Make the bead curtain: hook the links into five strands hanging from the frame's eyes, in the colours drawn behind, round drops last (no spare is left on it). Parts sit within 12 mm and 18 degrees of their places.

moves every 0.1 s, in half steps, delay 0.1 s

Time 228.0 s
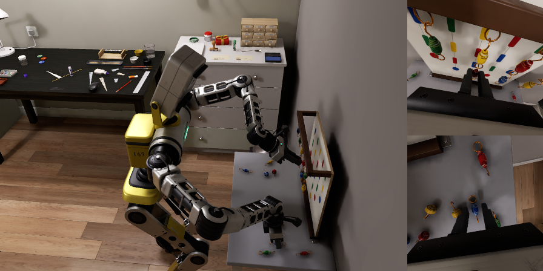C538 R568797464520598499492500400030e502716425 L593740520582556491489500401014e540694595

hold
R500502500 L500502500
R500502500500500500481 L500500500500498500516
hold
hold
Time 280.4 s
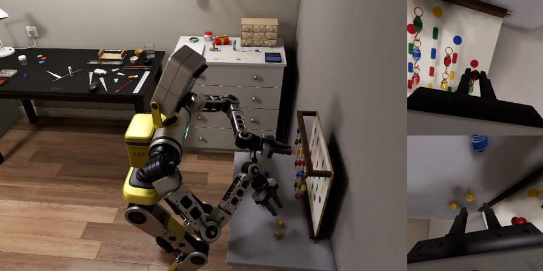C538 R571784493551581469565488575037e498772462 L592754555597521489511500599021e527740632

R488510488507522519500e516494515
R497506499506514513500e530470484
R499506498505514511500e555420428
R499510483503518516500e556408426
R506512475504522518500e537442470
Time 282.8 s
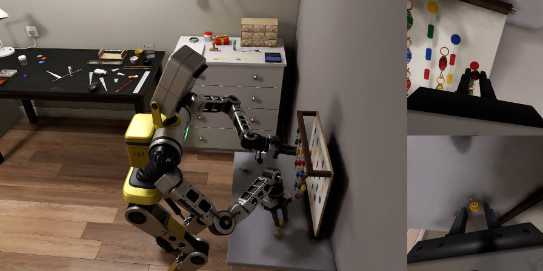C538 R575796487522591466584500554037e511757458 L598755554597521489511501599021e528740630

R500508500
L500504500
hold
R500500500
R500500500500498500481 L500500500500500500516
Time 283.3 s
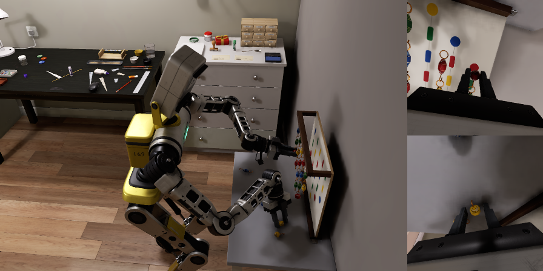C538 R575798488522591466584500554037e510758458 L599757554597521489511501599021e528741630

hold
hold
R500500500500500500495
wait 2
R494490501500498500500 L487500501501500502500
R486478502500496500500 L475502503504500505500e499494507
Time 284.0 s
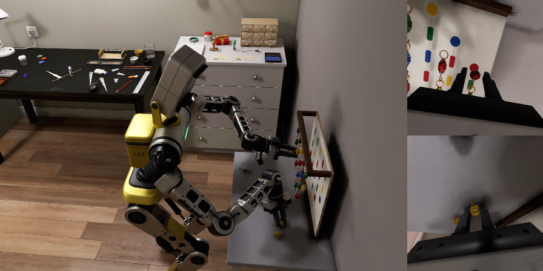C538 R575798488522591466583500555021e510758458 L598757554597521489511501599037e528741630

R478464504498488501500 L465508505510502508500e500488509
R474456505495480503500 L461514507517504514500
R482468508493474503500 L466518507523506520500
R494488511491468504500 L474522505526508523500
R502500510489464505500 L478526506527510525500
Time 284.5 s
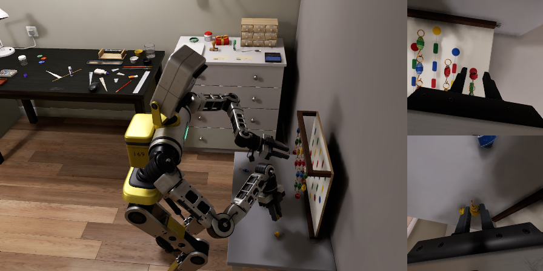C538 R570789489527590466573504569021e510757454 L589760556593535490515488598037e528738633

R502500510491464504500 L481526507525512526500
R503500512491466504500 L481526507525512526500
R503500512489466505500e507484490 L480524505524512524500
R503500512488466503500 L482524504524514524500
R502500510488466503500 L483524506523516525500
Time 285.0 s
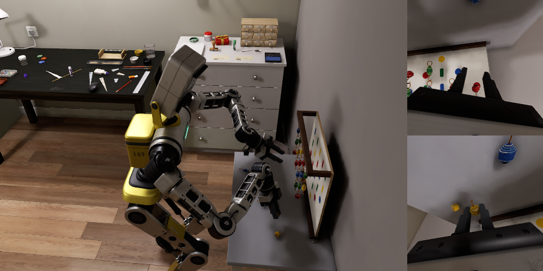C538 R570789492534588467546515588021e511754452 L584767557581558491531470590037e529733634

R502500510488466503500 L483524506523516525500e507474501
R505498511486466504500 L483524506523518525500
R505498511486466504500 L485522505521518526500
R503500512486466502500 L484522508519518527500
R503500512486466502500 L483522506519520527500
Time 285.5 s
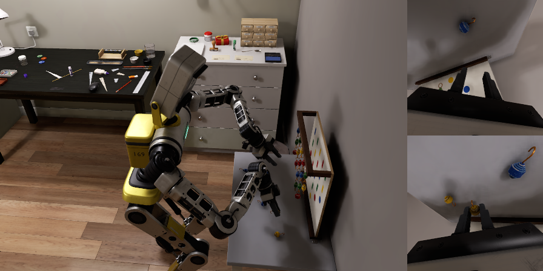C538 R571789495542585469515527595021e512751450 L579773559564577493553463576037e530728634

R505498511486466502500 L485522505518522525500
R507498510484468503500 L485522505516522526500
R504500509484468503500 L485522505514522526500
R505500511484468503500 L485522505514522526500
R505500511484468503500 L485522505514522525500
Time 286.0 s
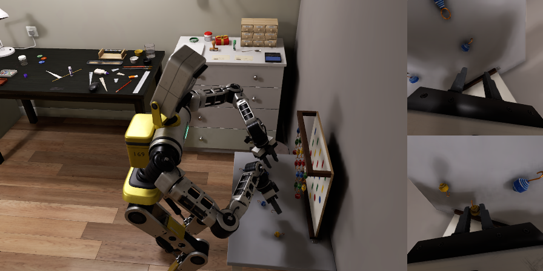C538 R573789498549582471484541590021e513748450 L575779560542591495576468557037e532725632

R505498511481468502500 L485520505512524525500
R507498510481468502500e510480498 L487520506510524526500
R507498510481468502500 L487520506508524527500
R505500511481468502500 L489520505508526527500
R505500511481470502500 L491518504506524523500
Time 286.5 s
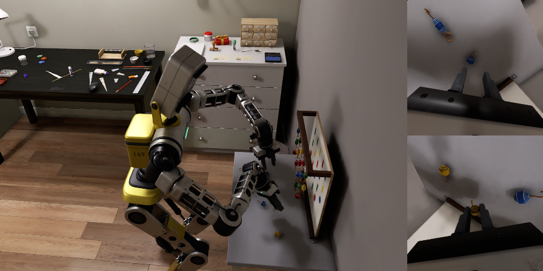C538 R574789501556578473458555572021e515744449 L571785562517598498592485535037e533724630

R506498513480470500500 L491516504506522522500
R505498511478470501500 L493514503504516518500
R505500511478470501500 L496508502501510513500
R508498512478470501500 L498504501501506506500
R506498513478470501500
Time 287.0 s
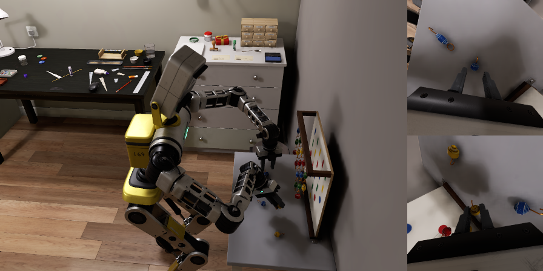C538 R576788504563574475441566545021e517741450 L569788563501600500598499520037e535726626

R505498511478472501500 L500502500
R505498511478472499500 L501500502500500500500
R507498510476472500500
R507500510476472500500 L500500500
R507500510476472500500e510480507
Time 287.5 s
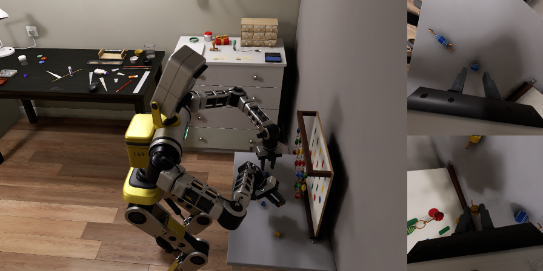C538 R578788507569569477432572512021e519737451 L569788563500600500598500519037e535726626

R507498510476474500500
R508498512476474500500
R505498511476474500500
R505498511473474499500
R507498510473474499500
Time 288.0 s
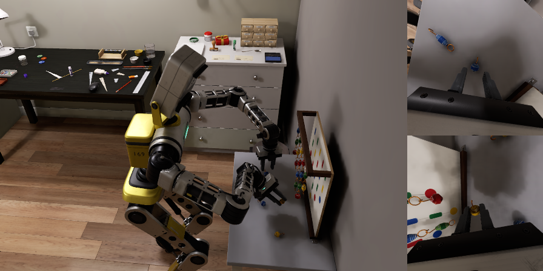C538 R579788510575564480433571478021e522733453 L569789563500600500598500519037e535726626

R510498511473474499500
R507498510473476499500
R507498510472476497500
R507500510472476497500
R508498512472476497500
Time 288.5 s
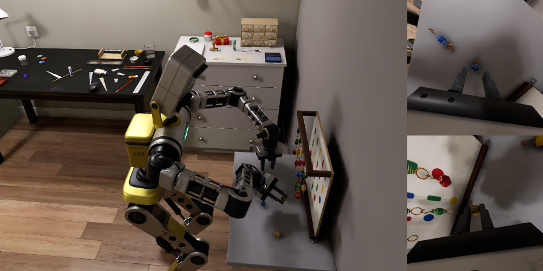C538 R581787513580557483444562445021e524729456 L569789563500600500598500519037e535726626

R508498512471478498500e512480521
R508498512471478498500
R508498512471478498500
R509498509471478498500
R509498509471480498500
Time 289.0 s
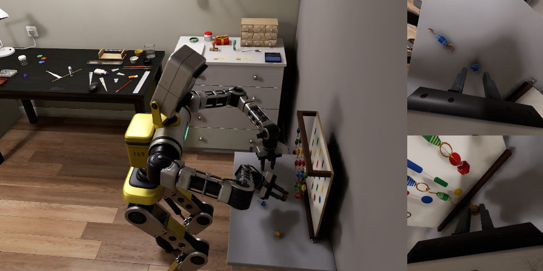C538 R583787516585551485459544420021e527725461 L569789563500600500598500519037e535726626

R509498509471480498500
R508498512470480496500
R510498511470480496500
R510498511470480496500
R509498509472482497500
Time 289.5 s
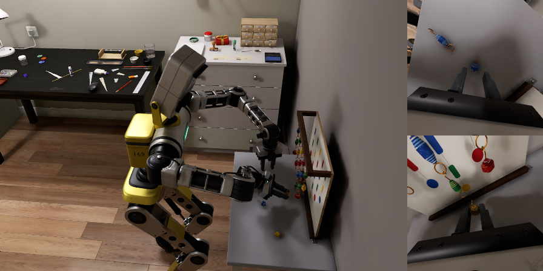C538 R586786519589545488477519405021e529721466 L569789563500600500598500519037e535726626

R509500509474484497500
R507498506480488496500e502504508
R504498505486492498500e499508498
R501500502
R501500502497498499500
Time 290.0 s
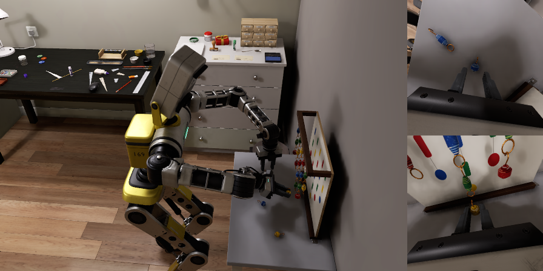C538 R588786520591541490489501401021e529720469 L569789562500600500598500519037e535726626

hold
hold
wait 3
R504500500
R513500499498500501500
R519500498
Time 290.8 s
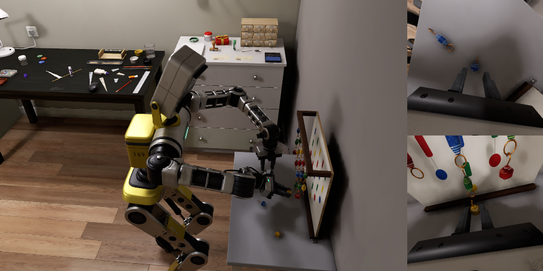C538 R588786521591540490489500401021e529721469 L569789563500600500598500519037e535726626

R523498498
R523500498
R521504497
R510508498498500501500
R502510499
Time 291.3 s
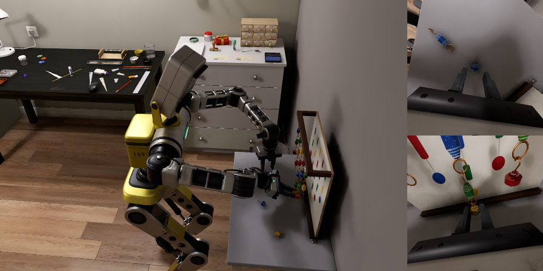C538 R594787520591540490489499401021e529721470 L569789563500600500598500519037e535726626

R500510500
R500506500500500500516
hold
hold
hold
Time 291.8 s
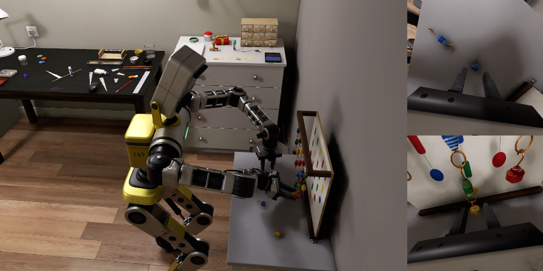C538 R594788520591541490490499401037e529722470 L569789563500600500598500519037e535726626

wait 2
R489500501501500502500
R477500502503502505500
R461500501504506509500
R449502499507508515500
R446502498510512522500
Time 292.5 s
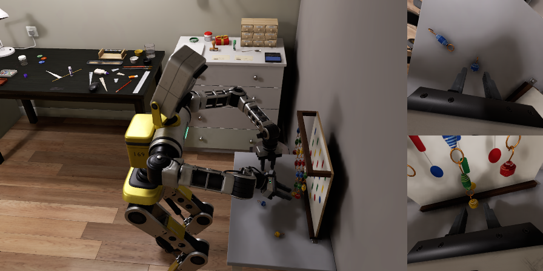C538 R587788520588546489487500401037e529721469 L569789563500600500598500519037e535726626

R450500497512516525500
R453500493513516527500
R455502494513516527500
R459500493511518528500
R461500492511520528500
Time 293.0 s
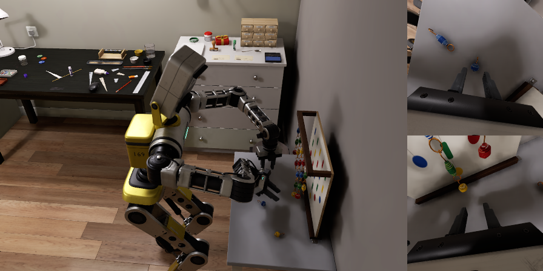C538 R574788519573567483472506404037e528719464 L569789562500600500598500519037e535726626

R463498491510520526500
R464498493510520526500
R464498494508520527500
R468500493507522525500e499496498
R474500492506520523500e500494500
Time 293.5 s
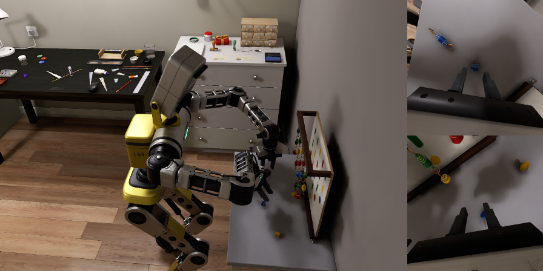C538 R564788517550584478453505412037e527719461 L569789563500600500598500519037e535726626

R479498492505516520500
R486498493502512514500
R492498497502508510500
R496500500501506506500
R499500498
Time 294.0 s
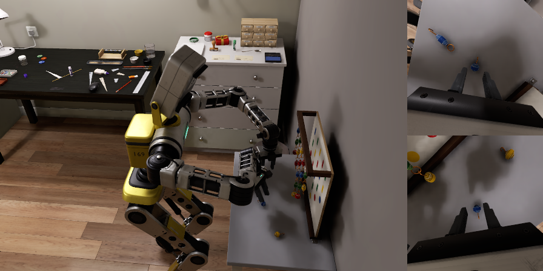C538 R560787515534591476442500419037e527718460 L569789563500600500598500519037e535726626

hold
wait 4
R500508500501500502500 L500508500
R500518500 L500518500500502500500
R500532500 L500532500
R498540501 L500540500500502500500
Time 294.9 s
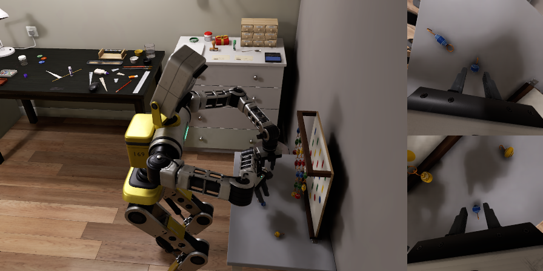C538 R560789515533591476441500419037e527719461 L569790563500600500598500519037e535727626

R500538500 L498538501e500510496
R500528500 L498528501
R500516500 L500516500500500500500
R500508500 L500508500
hold
